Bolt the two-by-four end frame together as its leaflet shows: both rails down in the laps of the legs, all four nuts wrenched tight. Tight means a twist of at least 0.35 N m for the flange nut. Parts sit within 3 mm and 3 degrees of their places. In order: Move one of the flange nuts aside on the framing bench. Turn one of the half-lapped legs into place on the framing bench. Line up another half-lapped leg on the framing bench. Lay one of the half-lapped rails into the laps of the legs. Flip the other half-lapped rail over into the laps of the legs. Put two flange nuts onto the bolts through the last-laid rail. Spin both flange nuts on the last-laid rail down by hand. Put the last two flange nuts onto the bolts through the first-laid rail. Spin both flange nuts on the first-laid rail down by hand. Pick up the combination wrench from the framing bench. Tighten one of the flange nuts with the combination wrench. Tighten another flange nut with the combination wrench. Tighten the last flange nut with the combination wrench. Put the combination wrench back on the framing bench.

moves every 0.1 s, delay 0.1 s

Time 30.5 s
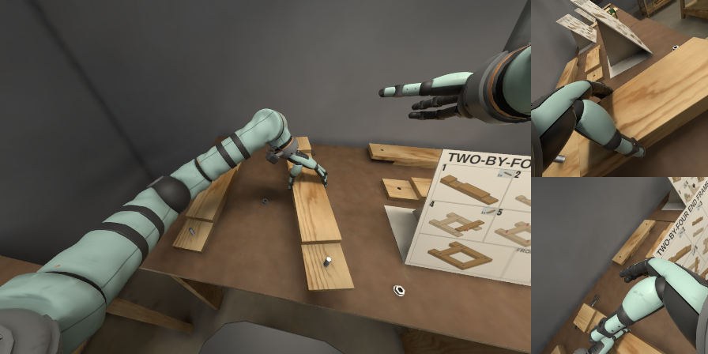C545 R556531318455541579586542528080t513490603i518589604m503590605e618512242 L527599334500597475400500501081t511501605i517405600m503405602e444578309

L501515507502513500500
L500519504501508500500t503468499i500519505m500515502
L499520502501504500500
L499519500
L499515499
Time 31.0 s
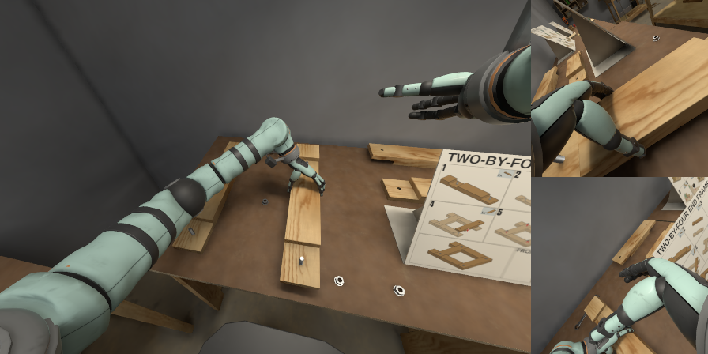C545 R556531318455541579586542528080t513490603i518589604m503590605e618512242 L527611337495597476402500519081t512502605i518405600m503405602e453579308

L499509499
L499504499
L499500499
hold
hold
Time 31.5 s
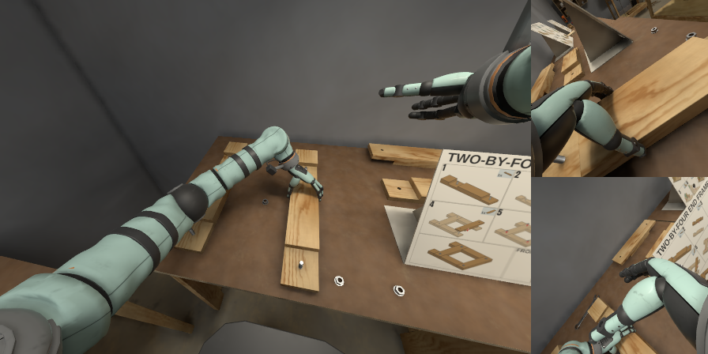C545 R556531318455541579586542528080t513490603i518589604m503590605e618512242 L527616338495597477402499519081t512501605i518405600m503405602e453582306

hold
hold
L499495498
L498495498
hold
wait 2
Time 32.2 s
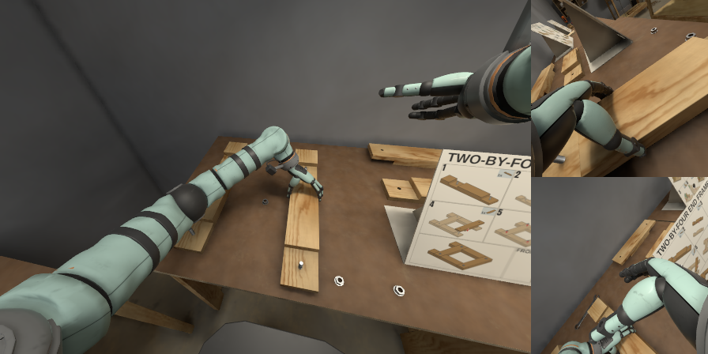C545 R556531318455541579586542528080t513490603i518589604m503590605e618512242 L527616337495597477402499519081t512501605i518405600m503405602e453582306

L499497499499501500500
L499499499498501501500
L500501499
L500503499499500501500
L499504499499500501500
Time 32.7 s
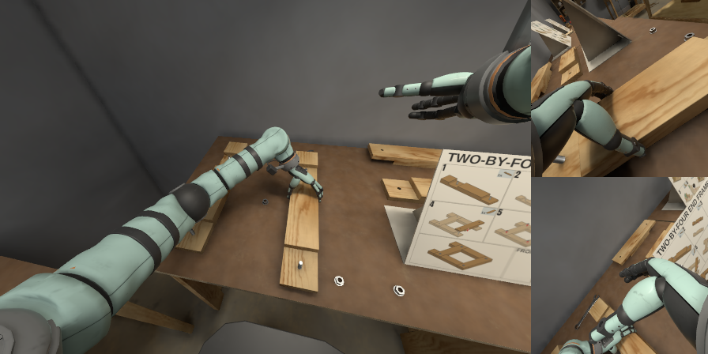C545 R556531318455541579586542528080t513490603i518589604m503590605e618512242 L527617337493597475402499520081t512501605i518405600m503405602e454581306

L498502499i499518504
L498500499
L499499499
hold
hold
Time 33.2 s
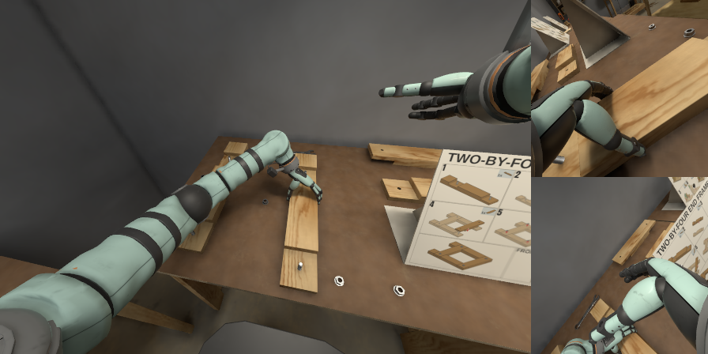C545 R556531318455541579586542528080t513490603i518589604m503590605e618512242 L527620338492596474402498520081t512501605i517405599m503405602e456582306

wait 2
L499498498500500500500t501484501i500509503m500508501
Lt500501500i500500501m500500501
Li500499499m500499499
Lt500501501i500499499m500498499
L498499499t500501500i500498498m500498498
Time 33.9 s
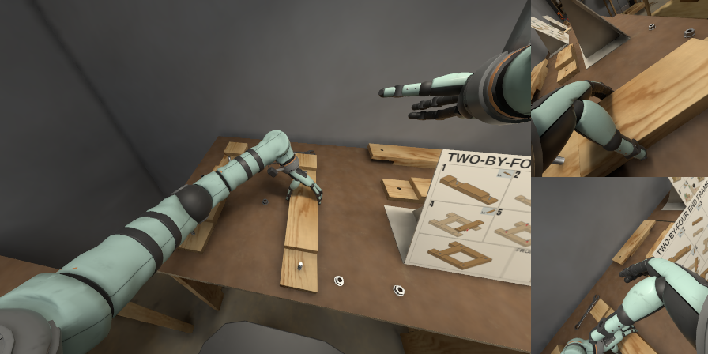C545 R556531318455541579586542528080t513490603i518589604m503590605e618512242 L527620338492596474402497520081t512505605i517403599m503403601e456582306

Li500497498m500497498
L499499499t501510496i500490493m500492494
Lt501522489i500490493m501489492
Lt503521488i501492494m501492494
Lt501512492m501497498
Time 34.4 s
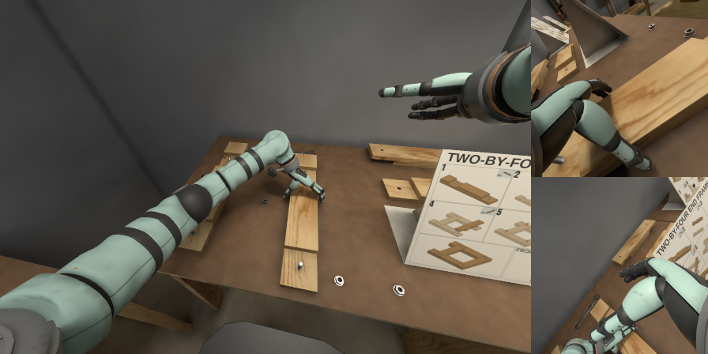C545 R556531318455541579586542528080t513490603i518589604m503590605e618512242 L527620338492596474402498520081t513520599i517393592m503393594e456582306

Lt499504496m500502501
Li500500501m500503502
Li500501502
Li500503503m500501501
Li500504503
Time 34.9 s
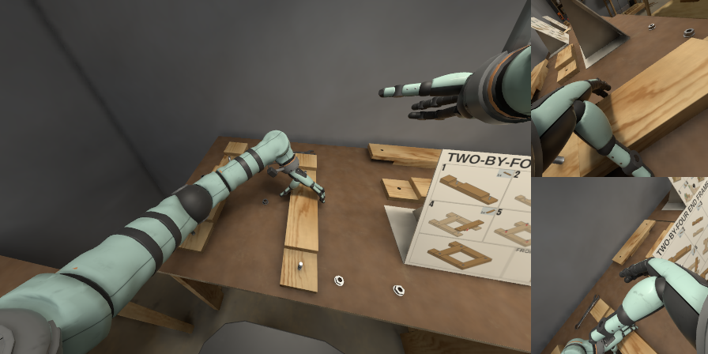C544 R556531318455541579586542528080t513490603i518589604m503590605e618512242 L527620338492596474402498520081t513527593i518391591m504394594e456582306

hold
hold
Li500501501
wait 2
L499494499t500501499i500499499m500499499
L499489499
L499481499
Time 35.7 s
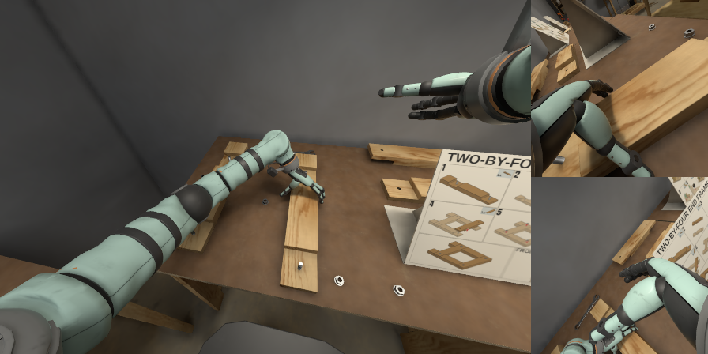C544 R556531318455541579586542528080t513490603i518589604m503590605e618512242 L527620338492596474402498520081t513527593i518395594m504395595e456582306

L497473499501500499500
L493468500504500498500
L488466501508500496500
L479469503514500493500
L470474505519500491500
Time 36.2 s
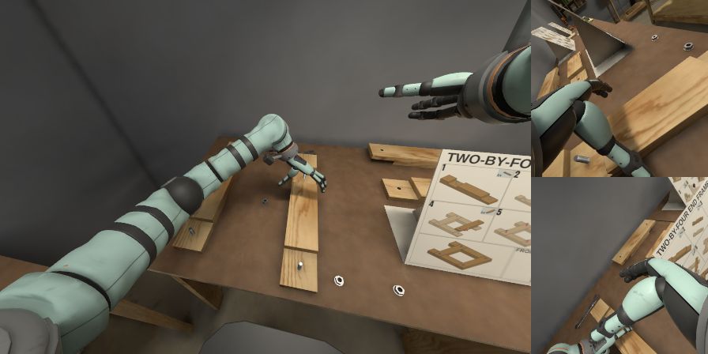C545 R556531318455541579586542528080t513490603i518589604m503590605e618512242 L525605339496598481402499520081t512528592i518394593m504394594e449578309

L462478507522499490500
L457482509524499490500e455518486
L453485511521500493500e460516484
L451489513516500496500
L451493515510499499500
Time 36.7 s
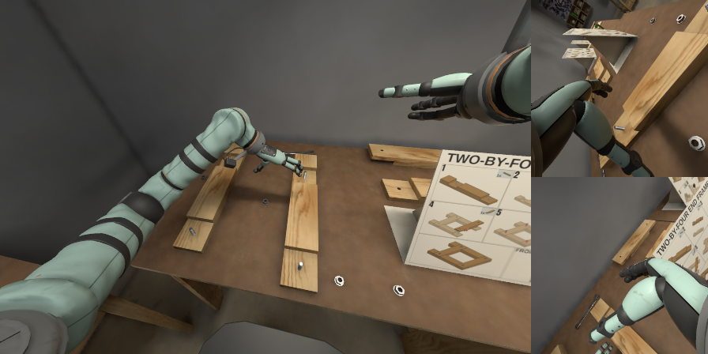C544 R556531318455541579586542528080t513490603i518589604m503590605e618512242 L505594345513597522402508521081t512528592i518394593m504394594e425585304

L450497516506499502500
L450501516501500504500
L451505516497500505500
L451510516495499505500e486493496
L453513515493499505500
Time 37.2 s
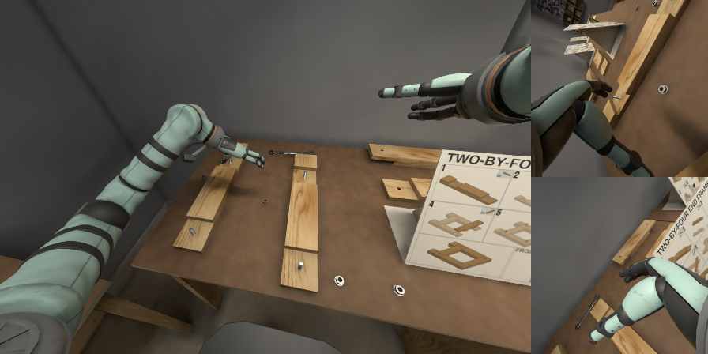C544 R556532318455541579586542528080t513490603i518589604m503590605e618512242 L480594353511595531402504521081t512528592i518394593m504394594e409583298

L458517514493500504500
L464519513494500503500
L472519509495500502500
L481517505497499502500
L490513502499499501500
